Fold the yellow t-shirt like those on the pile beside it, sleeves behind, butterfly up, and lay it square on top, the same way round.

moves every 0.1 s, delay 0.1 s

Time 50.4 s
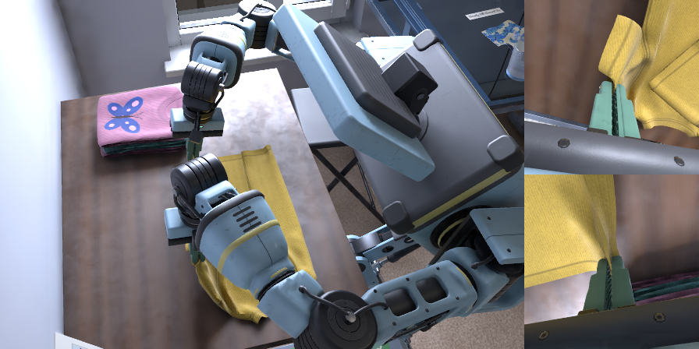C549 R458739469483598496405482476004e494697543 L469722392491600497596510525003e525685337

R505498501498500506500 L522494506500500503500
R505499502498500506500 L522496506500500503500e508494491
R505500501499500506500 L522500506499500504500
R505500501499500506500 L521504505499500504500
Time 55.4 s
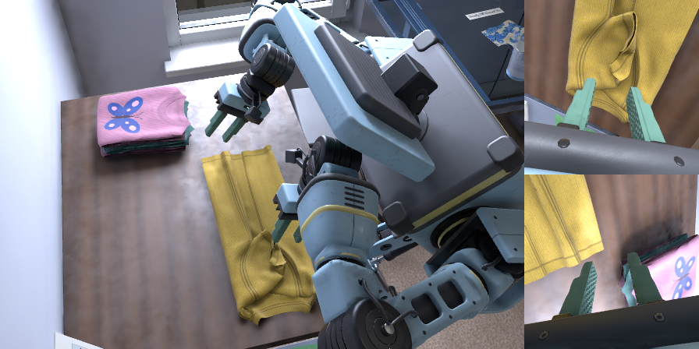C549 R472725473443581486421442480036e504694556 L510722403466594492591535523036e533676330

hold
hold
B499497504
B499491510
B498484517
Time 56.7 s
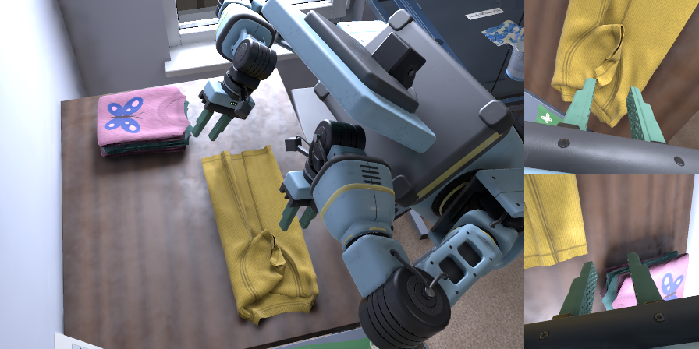C549 R464725472447581477426442467036e481694560 L514722411469594486586535539036e549676343

B498476526
B499481520
B499487513
B499494506
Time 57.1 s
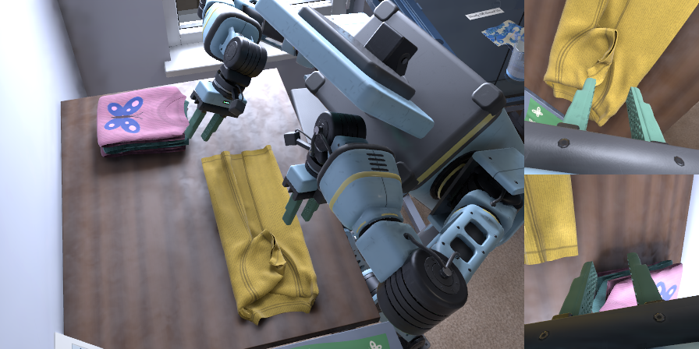C549 R461725472449581472429442461036e470694561 L515722414470594483582535545036e556676349

hold
hold
hold
hold
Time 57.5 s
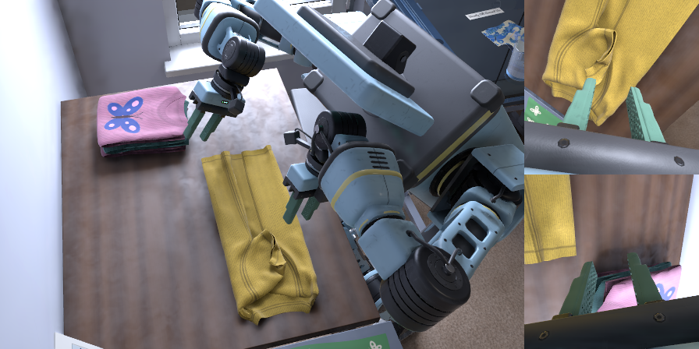C549 R460725472449581472429442460036e469694561 L516722414470594483582535546036e557676350

hold
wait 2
R500501500 L500501500
Re501496501 Le500497500
R500501500e502492502 L500501500e501494500
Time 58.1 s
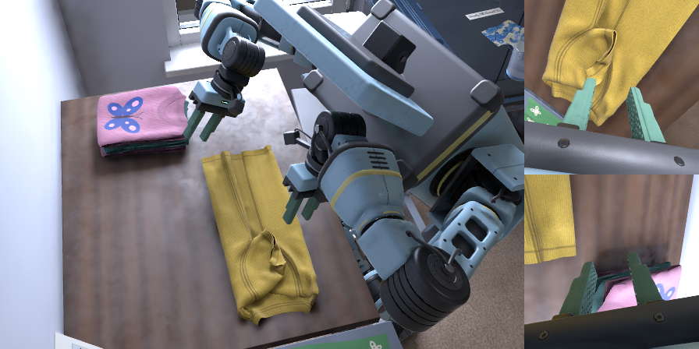C549 R460725472449581472429442460036e469694561 L516722415470594483582535546036e557676350

R500501500e503490502 Le502492499
Re503491502 Le501492500
Re503489502 Le501490500
R500501500e503489502 Le501491500
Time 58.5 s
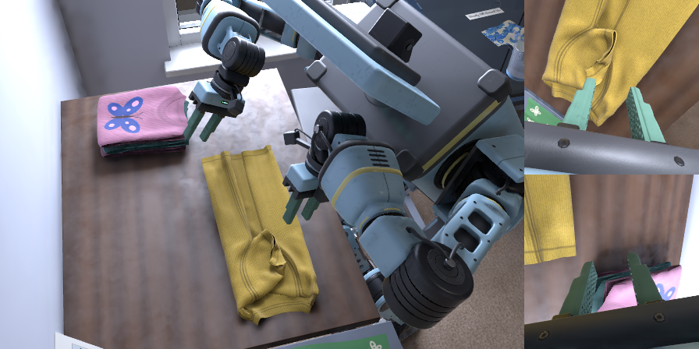C549 R460725472449581472429441460036e470690562 L516722415470594483582535546036e557673350

Re503489502 Le501491501
R500500500e502490501 L500500500e501492500
Re502492501 Le501493500
R500499500 L500499500
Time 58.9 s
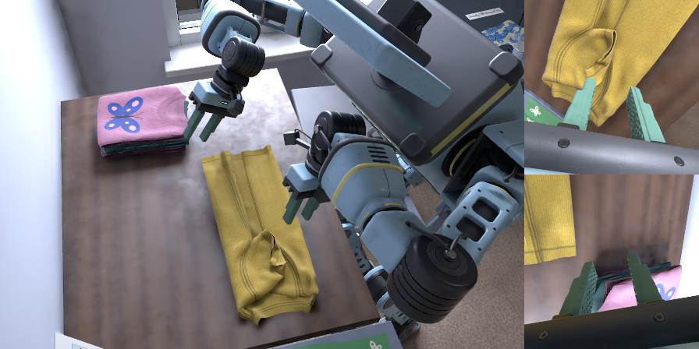C549 R460725472449581472429442460036e471685562 L516722415470594483582534546036e557669350

Re501495500 Le500496501
hold
hold
hold
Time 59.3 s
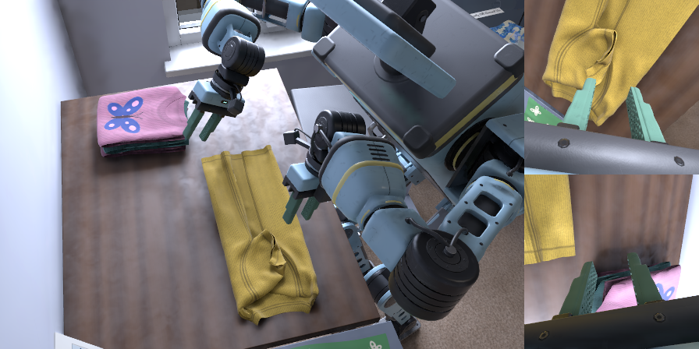C549 R460725472449581472430441460036e472683563 L516722415470594483582535546036e558667351

hold
Re500498500 Le500498500
R500500500
Re501497500 Le501498499
